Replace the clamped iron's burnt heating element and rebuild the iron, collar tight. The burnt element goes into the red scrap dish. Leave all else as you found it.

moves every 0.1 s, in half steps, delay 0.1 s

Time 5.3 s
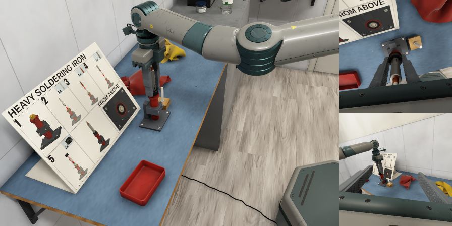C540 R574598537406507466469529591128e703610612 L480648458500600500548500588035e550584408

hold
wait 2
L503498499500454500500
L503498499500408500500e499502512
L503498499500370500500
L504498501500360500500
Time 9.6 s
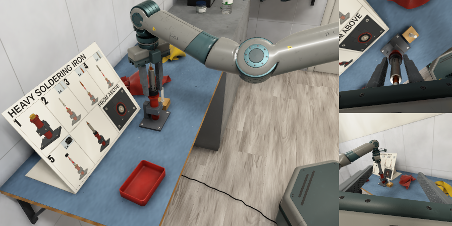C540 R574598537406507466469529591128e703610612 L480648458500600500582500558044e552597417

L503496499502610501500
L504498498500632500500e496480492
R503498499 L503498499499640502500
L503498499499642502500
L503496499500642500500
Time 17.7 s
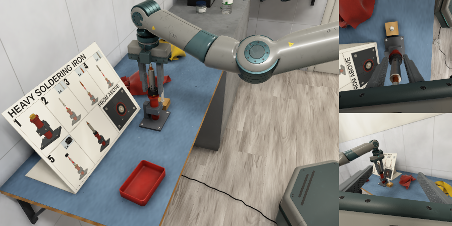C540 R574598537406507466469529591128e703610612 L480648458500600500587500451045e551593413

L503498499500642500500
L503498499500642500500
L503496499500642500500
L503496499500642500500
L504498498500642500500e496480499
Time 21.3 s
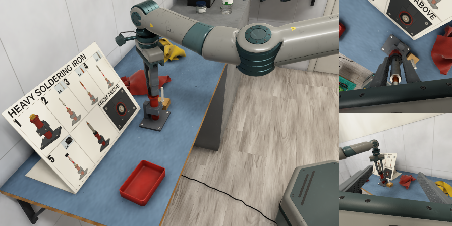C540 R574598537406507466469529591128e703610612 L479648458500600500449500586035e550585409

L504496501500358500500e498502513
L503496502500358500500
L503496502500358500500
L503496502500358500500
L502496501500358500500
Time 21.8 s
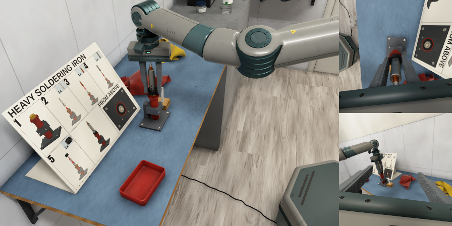C540 R574598537406507466469529591128e703610612 L480648458500600500400500500035e550587409

L502496501500356500500
L502496501500356500500
L502496501502358501500e499504512
L502496501502358501500
L502496501502358501500
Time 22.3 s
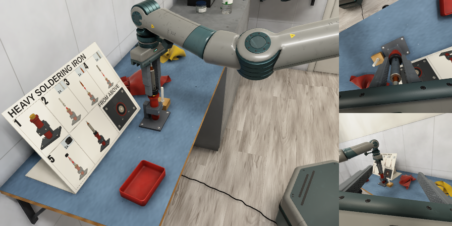C540 R574598537406507466469529591128e703610612 L480648458500600500450500413035e550589411

L502496501502358501500
L502496501502358501500
L502496501502358501500
L502496501502356501500
L500496500502356501500
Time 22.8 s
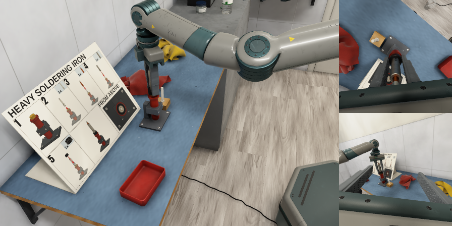C540 R574598537406507466469529591128e703610612 L480648458500600500558500419035e551592413

L500496500502358501500e503508514
L501496498502358501500
L503496499502358501500
L503496499499358502500
L503496499499364502500
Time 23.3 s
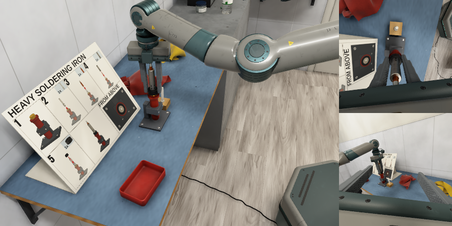C540 R574598537406507466469529591128e703610612 L480648458501600500600499499035e552594414

L503496499499404502500
L503496499499448502500
hold
hold
hold
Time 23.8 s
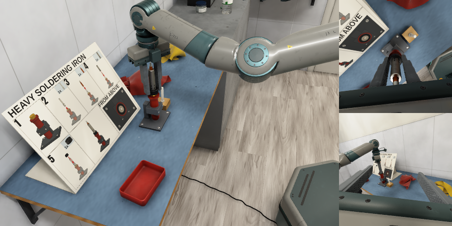C540 R574598537406507466469529591128e703610612 L480647458501600500581499558035e552596416

hold
L503496499499500502510
L503496499499500502509
hold
hold
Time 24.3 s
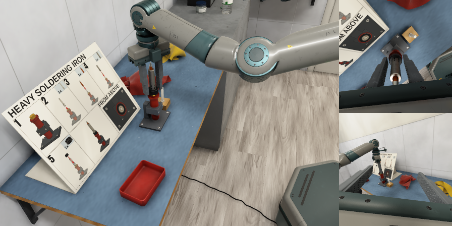C540 R574598537406507466469529591128e703610612 L480647458500600500581500558044e552596416

L503498499500524500500
L503498499502568501500e494486494
L503498499502610501500
L504498498500632500500
L503498499500640500500
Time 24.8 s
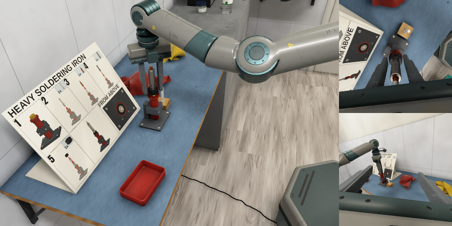C540 R574598537406507466469529591128e703610612 L479647458500600500598500521044e552595415

L503496499500642500500
L503496499500642500500
L503496499500642500500
L503498499500642500500e497480498
L503498499500642500500
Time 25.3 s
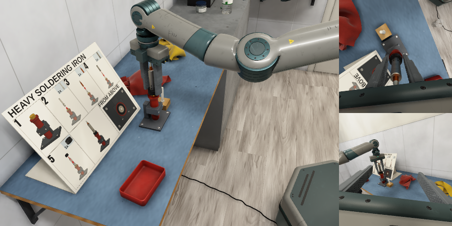C540 R574598537406507466469529591128e703610612 L479647458500600500568500427044e551593413

L504498498500642500500
L504496498500642500500
L504496501500642500500
L504496501500642500500
L504496501500642500500
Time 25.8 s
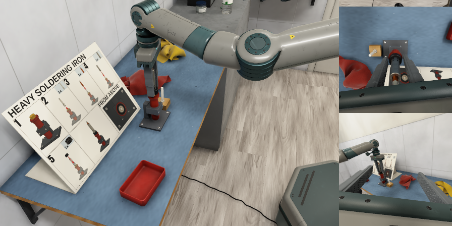C540 R574598537406507466469529591128e703610612 L480647458500600500471500404044e551590411

L503498499500642500500
L503498499500642500500e498484503
L503498499500642500500
L503498499502642501500
L503496499502642501500
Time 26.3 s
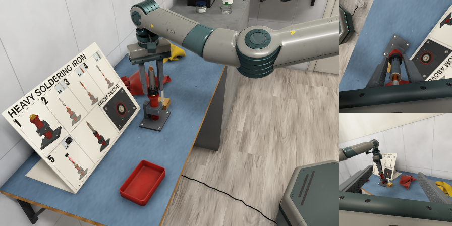C540 R574598537406507466469529591128e703610612 L480648458500600500403500477044e550587410

L503496499502642501500
L503496499499642502500
L503498499499642502500
L503498499499642502500e497486505
L503498499500642500500
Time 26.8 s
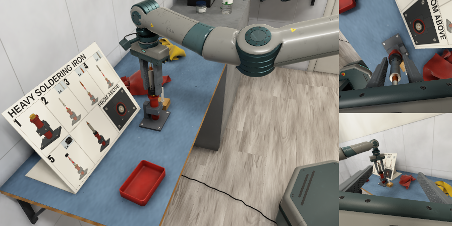C540 R574598537406507466469529591128e703610612 L480648458500600500439500579044e550585409

L503496499500642500500
L504496501500642500500
L503498499500642500500
L503498499500618500500
L503498499502574501500
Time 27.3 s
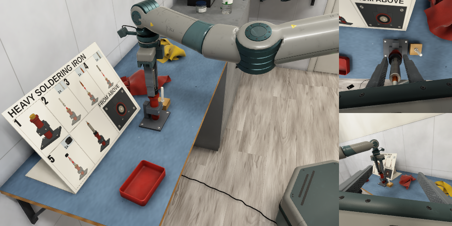C540 R574598537406507466469529591128e703610612 L479647458500600500534500594044e549583409

hold
hold
L503496499500502500460
L503496499500500500460
L503496499500500500460
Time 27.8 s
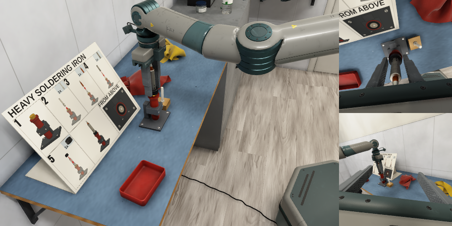C540 R574598537406507466469529591128e703610612 L479647458500600500548500588035e549583408

L503496499500498500490
L503496499500476500490
L503496499500434500490
L503496499500396500500e499500512
L504496501500374500500
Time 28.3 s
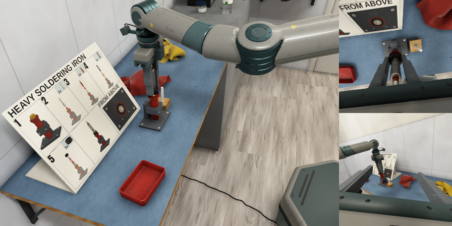C540 R574598537406507466469529591128e703610612 L479647458500600500520500598035e550584408

L504496501500368500500
L504496501500366500500
L504496501501366498500
L504496501501366498500
L504496501500366500500e500504514
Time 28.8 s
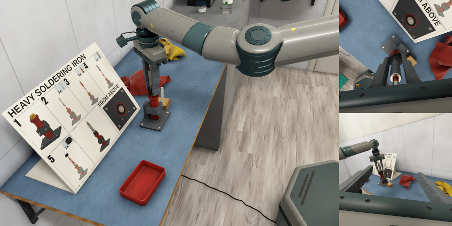C540 R574598537406507466469529591128e703610612 L480647458500600500437500578035e550585408

L504496501500366500500
L503494502500388500500
L503492499500430500500
L503492499
hold
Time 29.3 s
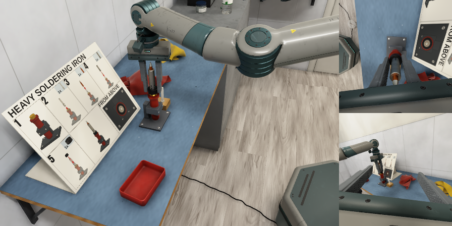C540 R574598537406507466469529591128e703610612 L480647458500600500401500511035e550586409

hold
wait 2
L503500499
L503502499500500500511
L504504501
hold
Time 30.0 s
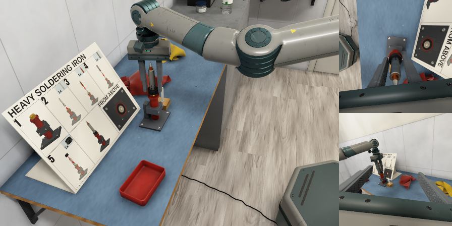C540 R574598537406507466469529591128e703610612 L480647458500600500400500509046e550586409

hold
L503496499500506500500
L503496499500540500500
L503496499500578500500
L503498499500608500500
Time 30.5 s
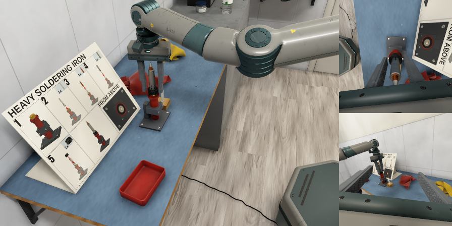C540 R574598537406507466469529591128e703610612 L480647458500600500402500521046e550586409

L503498499500620500500
L503498499502622501500e498490503
L503496499502624501500
L503496499500624500500
L503494499499618502500
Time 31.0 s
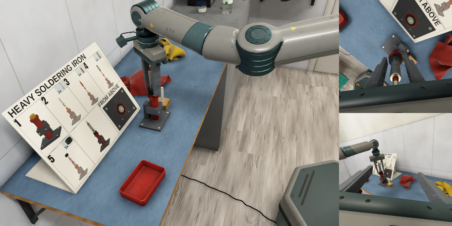C540 R574598537406507466469529591128e703610612 L480647458500600500453500588046e550585409

L502486501500586507500
L500476500502550516500
L497470498502524526500
L497472498504514534497e509502429
L496476499504512541500
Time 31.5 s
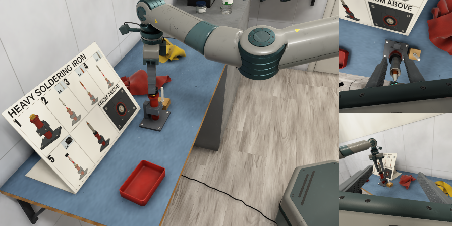C540 R574598537406507466469529591128e703610612 L479643458488599502502499600046e551584400

L497480501505514544500
L496480502506514545500
L497480501506514545500
L497478501506514545500
L497480501505516544497
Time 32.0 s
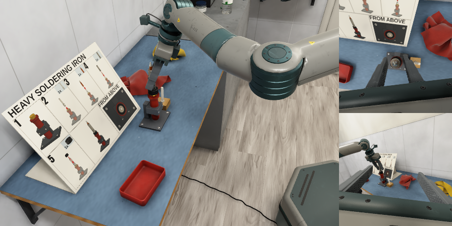C540 R574598537406507466469529591128e703610612 L477639458456590507513498599043e555586383

L498478503506516542500
L499480502505514539500
L501482503504512534500
L501484503504508527500
hold
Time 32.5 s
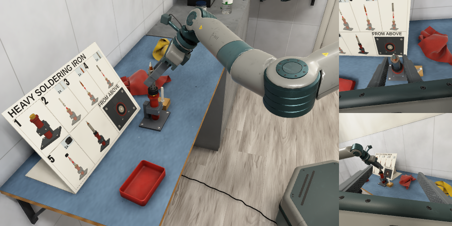C540 R574598537406507466469529591128e703610612 L477636458436576515522500598040e559588374

hold
L503496499501502503500
hold
hold
hold
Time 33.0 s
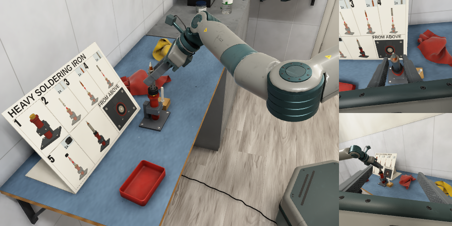C540 R574598537406507466469529591128e703610612 L476635458433572516524500597040e560588371

L502498501500500500474
hold
hold
hold
L503494499500498500500
L503488499500496500500
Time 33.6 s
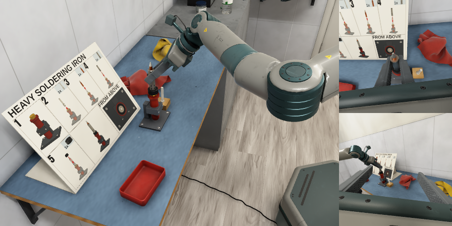C540 R574598537406507466469529591128e703610612 L476635459433572516524500597020e560588371

L503484499500492500500
L503484499500488500500
L503488499500484500500
L504490498500480500500
L504492498499482502500
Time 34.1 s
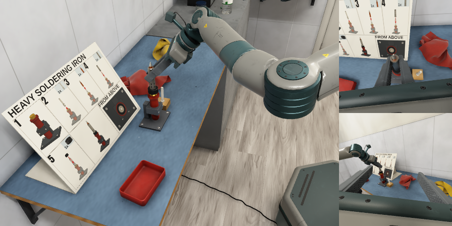C540 R574598537406507466469529591128e703610612 L476634458432573511516500599020e559588373

hold
hold
L503496499
hold
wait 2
L502478501
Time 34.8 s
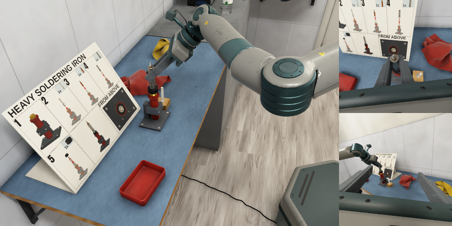C540 R574598537406507466469529591128e703610612 L476633458431572507510500600020e558589376

L502456501
L503422499
L503396499
L503376499
L504370501
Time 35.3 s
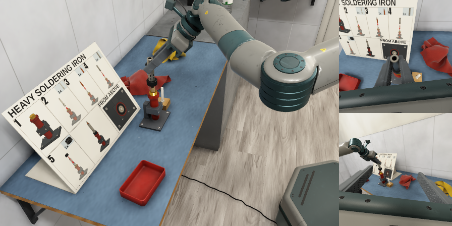C540 R574598537406507466469529591128e703610612 L476623458431572507510500600020e557585376

L506378494
L507396486
L510432459
L518468430
L522502402
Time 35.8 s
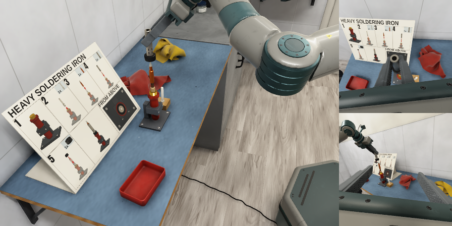C540 R574598537406507466469529591128e703610612 L477600456431572507510500600020e556576376

L525526390
L524556398
L521584418
L514608449
L509622475e522526474
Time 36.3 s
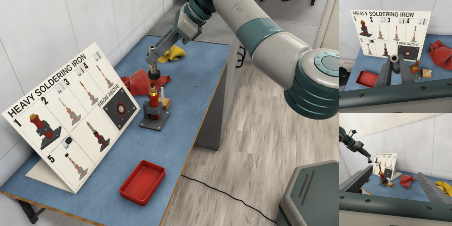C540 R574598537406507466469529591128e703610612 L481607436431572507510500600020e566576357

L506628492e511530491
L504628498e506532499
L504630501
L504630501
L504630501
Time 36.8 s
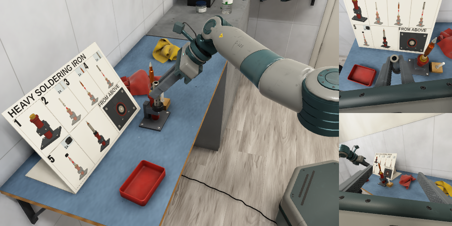C540 R574598537406507466469529591128e703610612 L482637432431572506510500600020e569584353

L504626501500500500500
L504612501
L504594501
L504568501
L503546499
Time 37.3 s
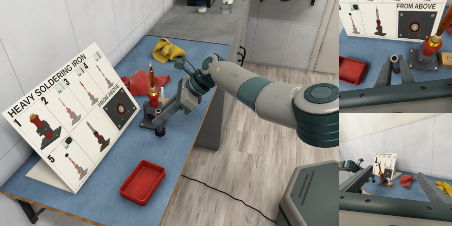C540 R574598537406507466469529591128e703610612 L482660432431572506510500600020e569592356

L503530499
L503524499
hold
L503506502
hold
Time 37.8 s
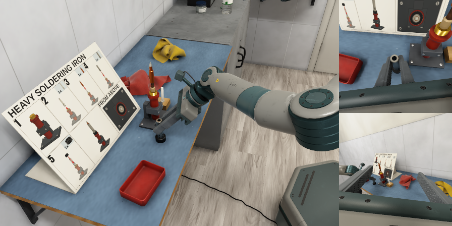C540 R574598537406507466469529591128e703610612 L482668432431572506510500600020e570595357

hold
L503500499500500500524
hold
hold
hold
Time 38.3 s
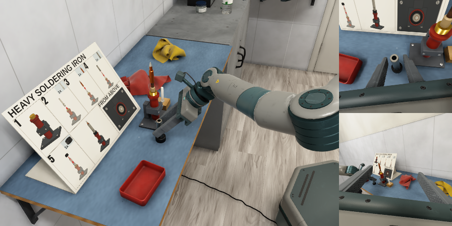C540 R574598537406507466469529591128e703610612 L482669432431572506510500600044e570595357

L502492501
L503476502
L502454501
L503420499
L503394502
L509380518501502498500
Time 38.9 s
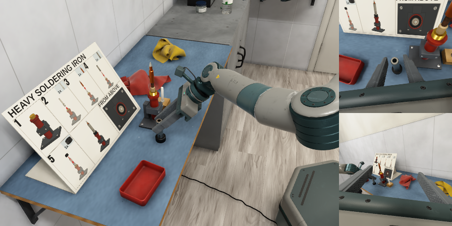C540 R574598537406507466469529591128e703610612 L482661432431572506509500600044e570591355

L517380540499506497500
L526394570499512497500
L533410591499516497500
L529428601499518497500
L514442595499518497494
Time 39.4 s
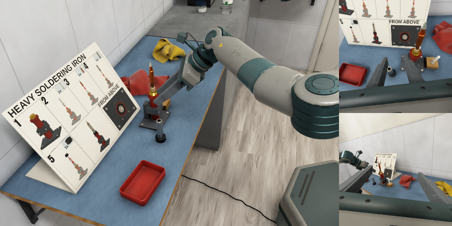C540 R574598537406507466469529591128e703610612 L486639444433573511516500599044e565586360

L485460577
L459478554500506500494
L446492534
L448498521e482498538
L466498508e488496526
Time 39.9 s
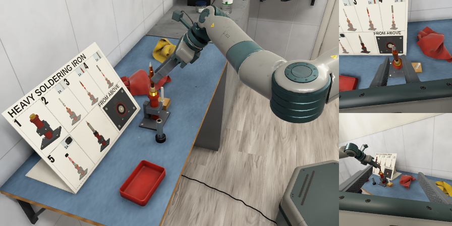C540 R574598537406507466469529591128e703610612 L480633458435574515523500597034e560587370

hold
hold
hold
L502498501500500500477
hold
